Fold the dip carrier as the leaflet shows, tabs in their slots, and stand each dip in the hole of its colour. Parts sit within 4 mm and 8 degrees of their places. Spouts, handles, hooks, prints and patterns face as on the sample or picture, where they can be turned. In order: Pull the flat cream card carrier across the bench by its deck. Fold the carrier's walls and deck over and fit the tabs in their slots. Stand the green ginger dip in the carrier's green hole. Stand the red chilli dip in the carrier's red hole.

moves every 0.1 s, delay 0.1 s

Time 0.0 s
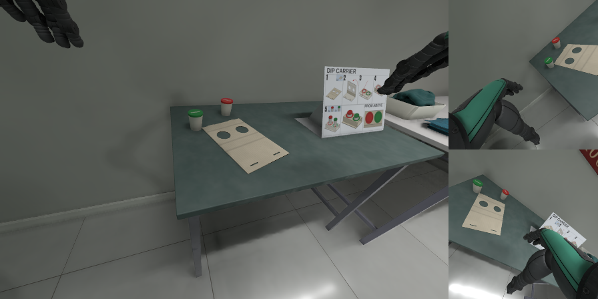C538 R584516308500600499482501598096t515488623i521606624m504606625r487607622l472604602e624504217 L453506296499600499518500402096t515512623i521394624m504394625r487393622l472396602e393498233

hold
R500495499e503503504 L500495498e501503506
R500486497501500500500e508503509 L500486497501500500500e502504514
R501477497e510497511 L501477497e505500518
R501472497e508488511 L501472497e508496517
R500474499500500500500e505483509 L500474498e510495516
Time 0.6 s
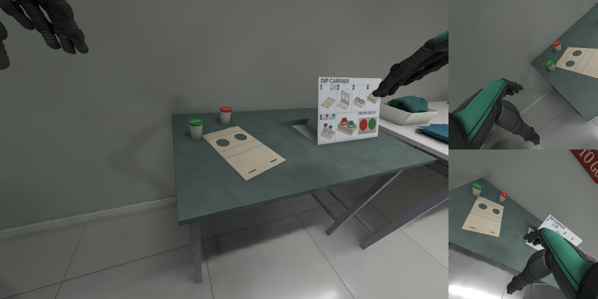C536 R583517311500600501482499598096t515488623i521606624m504606625r487607622l472604602e626512224 L453507299500600501518501402096t515512623i521394624m504394625r487393622l472396602e393506240

R499478501e503481506 L499478502e511496514
R499485503499500500500e503482504 L499485504e509496509
R499494504e503490505 L499495504499500500500e504497503
R500500503499500500500e502498505 L499501502
hold
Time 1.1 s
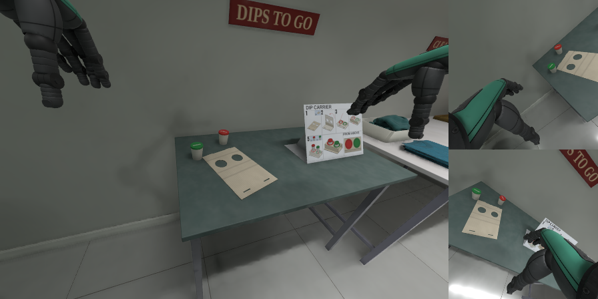C532 R581524320500600500481500598096t515488623i521606624m504606625r487607622l472604602e627519236 L451515307500600500519500402096t515512623i521394624m504394625r487393622l472396602e396520253

L500500501
hold
hold
Lm500502500
Li498500500m500519499r500511501l500502501
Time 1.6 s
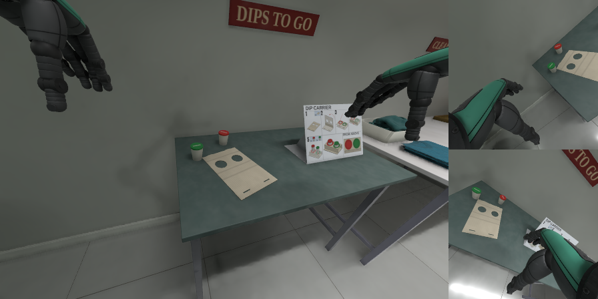C532 R582525320500600499481501598096t515488623i521606624m504606625r487607622l472604602e627520237 L451515307500600500519500402096t515512623i521394624m504394625r487393622l472396602e396520253

L500500500i496500500m500544485r500542494l502524507
Li495500500m501556462r502564467l506554496
Lm502543456r503553448l507562468
Li498500500m502519467r502525453l504539454
Lm501504486r501504475l502513464
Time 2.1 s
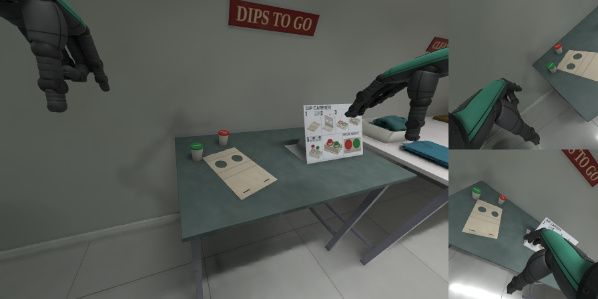C532 R582525320500600499481501598096t515488623i521606624m504606625r487607622l472604602e627520236 L451515307500600500519500402072t515512623i516396624m505455586r490460582l478458588e396520253

Lm501501494
Lm500500496r500499497
Lr500500498l501500498
Ri501500500r500489501l500498501 Lm500500498
Ri502500500m501500500r500458494l502476507 Ll500500498
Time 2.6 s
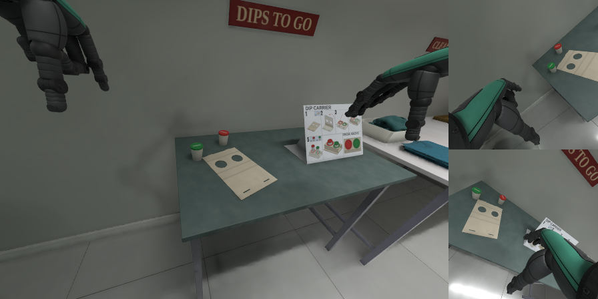C532 R582525320500600499481501598096t515488623i521606624m504606625r487607622l472604602e627520237 L451515307500600500519500402072t515512623i516395624m506456575r490460567l479461562e396520253

Rm502500500r502436467l506446496 Ll500500498
Ri502500500m502500500r503448447l507438468
Rr502475453l504461454
Rr501496475l501488464
Rr500500493l501500485
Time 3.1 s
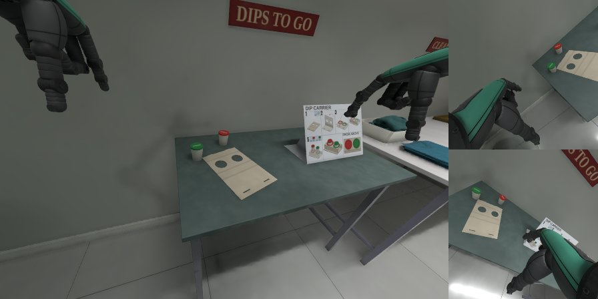C532 R582525320500600499481501598096t515488623i524605624m506606625r490540571l478538570e627520236 L451515307500600500519500402072t515512623i516395624m506456575r490460566l479461560e396520253

Rr500500498l501500497
R500500500r500500498l501499497
R501502501499501502500l500501497
R502506502498502505500l500500498
R502512504496504508500l500500498e502515507
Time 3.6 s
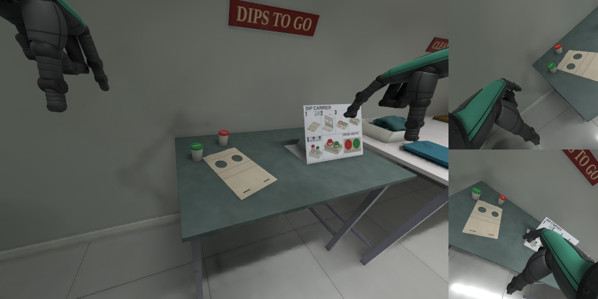C532 R582525320498600498482501598096t515488623i524605624m506606625r490540566l479539561e627520237 L451515307500600500519500402072t515512623i516395624m506456575r490460566l479461560e396520253

R501517507495505510500e502519509
R498521509493505513500e501523513
R493525511491504515500e501528517
R485529513489504516500e497530522
R475531515487503515500e493529530
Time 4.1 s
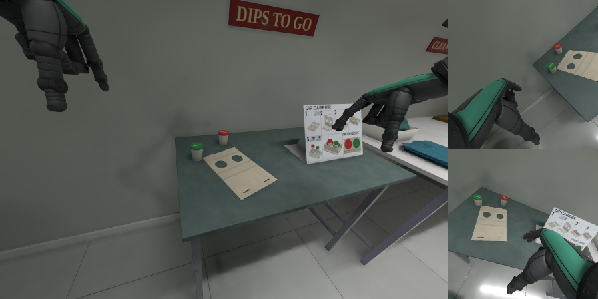C532 R579535324476596487488510599096t515488623i524605624m506606625r490540566l478539559e628531242 L451515307500600500519500402072t515512623i516395624m506456575r490460566l479461560e396520253

R465531516486502514500e488529534
R453527516485500512500e482525540
R444526514484498509500e477520543
R435521510485497505500e472513545
R429518506486496501500e467505546
